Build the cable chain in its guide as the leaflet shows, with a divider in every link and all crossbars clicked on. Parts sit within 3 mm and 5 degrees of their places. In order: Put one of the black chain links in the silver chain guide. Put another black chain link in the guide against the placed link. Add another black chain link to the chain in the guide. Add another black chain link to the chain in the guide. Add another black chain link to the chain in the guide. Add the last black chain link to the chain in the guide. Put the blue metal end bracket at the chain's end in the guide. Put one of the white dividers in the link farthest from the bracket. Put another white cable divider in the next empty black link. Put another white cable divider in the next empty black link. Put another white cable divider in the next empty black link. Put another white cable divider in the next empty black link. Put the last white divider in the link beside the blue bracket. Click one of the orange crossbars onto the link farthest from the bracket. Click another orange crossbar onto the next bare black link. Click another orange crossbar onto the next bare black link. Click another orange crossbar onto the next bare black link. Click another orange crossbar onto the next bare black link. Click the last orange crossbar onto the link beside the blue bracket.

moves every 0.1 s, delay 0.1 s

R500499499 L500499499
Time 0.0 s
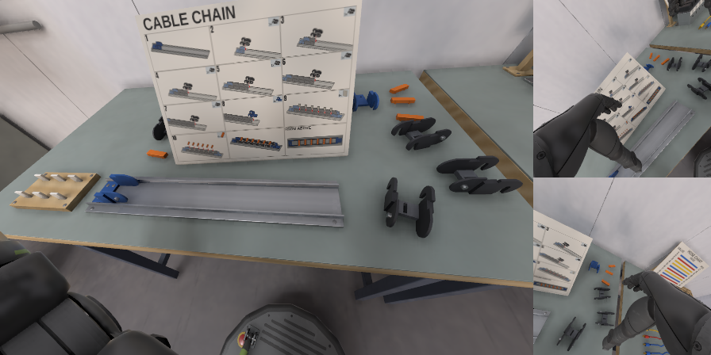C551 R560492300500600500537500593096t515488623i521606624m504606625r487607622l472604602e596496240 L479497290500600500463500407096t515512623i521394624m504394625r487393622l472396602e409494285 E523537

hold
R500500499 L500500499
Re502499499 Le498498500
hold
Re504496497 Le496494499
R501501499e505496497 Le495494499
Re505494496 L501499499e493492498
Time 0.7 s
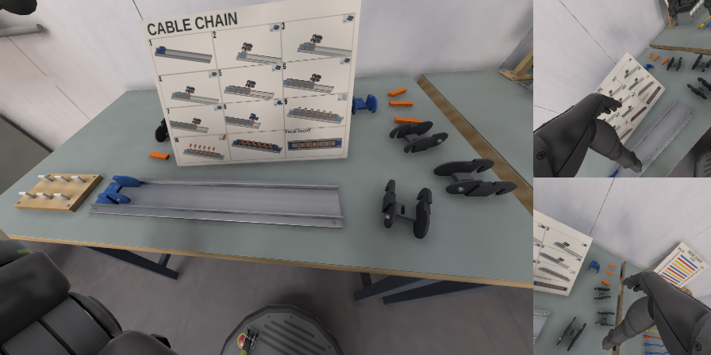C551 R560495301500600500537500593096t515488623i521606624m504606625r487607622l472604602e598497240 L480499291500600499463500407096t515512623i521394624m504394625r487393622l472396602e408495286 E523537

Re505494497 Le494493499
Re505493496 Le493491499
Re506492495 L500500499e492490498
Re505491495 Le491489497
Re505490494 Le491488497
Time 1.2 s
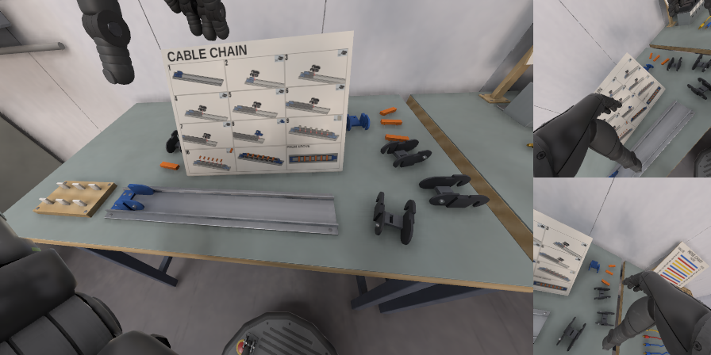C548 R563506307500600500538500593096t515488623i521606624m504606625r487607622l472604602e603503243 L483510298500600500463500407096t515512623i521394624m504394625r487393622l472396602e407500291 E523537

Re505490494 Le492488498
Re505489494 Le492487497
Re505489494 Le492486497
Re505488493 Le491485497
Re505487493 Le492485497
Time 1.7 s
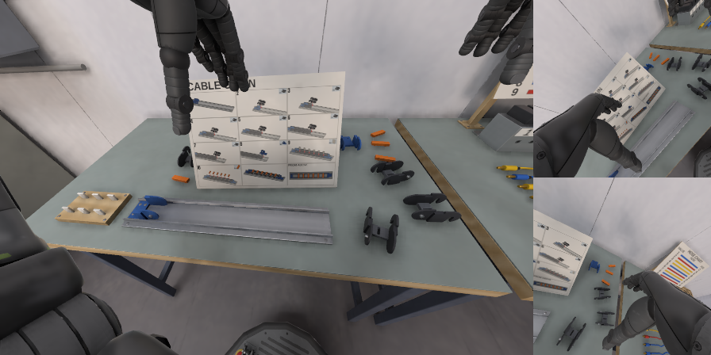C545 R566519314500600500538500593096t515488623i521606624m504606625r487607622l472604602e609510246 L486523305500600500462500407096t515512623i521394624m504394625r487393622l472396602e405506297 E523537

Re505487493 Le492485497
Re504487493 Le492485496
Re504488494 Le493486497
Re504489495 Le494486498
Re504487494 Le494485498
